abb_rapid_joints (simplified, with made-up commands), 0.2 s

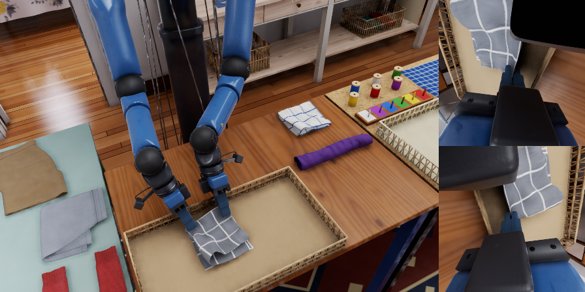R joints -8 16 75 18 -65 -103, 609 -76 31, 40 33 -85, 85 21 49, 2. L joints -28 18 74 -20 -71 -45, 584 27 32, 47 12 -87, -85 -22 -48, 7. Torso joints 717. Base. Camera 1174 -28 872, -71 7 -70, 17 98 -7
T_ROB_R: MoveAbsJ [-8.2,16.4,74.8,17.5,-65.2,-102.9], v10, fine, tool0;
T_ROB_R: g_MoveTo 2.3;
T_ROB_L: MoveAbsJ [-27.6,17.7,74.0,-19.6,-70.8,-45.0], v10, fine, tool0;
T_ROB_L: g_MoveTo 6.7;
Set_torso [716.9];
Set_base [0.0,0.0,0.0];

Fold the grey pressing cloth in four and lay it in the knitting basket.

T_ROB_R: MoveAbsJ [-8.2,16.6,74.6,17.4,-65.6,-102.7], v10, fine, tool0;
T_ROB_R: g_MoveTo 17.3;
T_ROB_L: MoveAbsJ [-27.6,17.6,74.0,-19.6,-70.9,-44.9], v10, fine, tool0;
T_ROB_L: g_MoveTo 11.7;
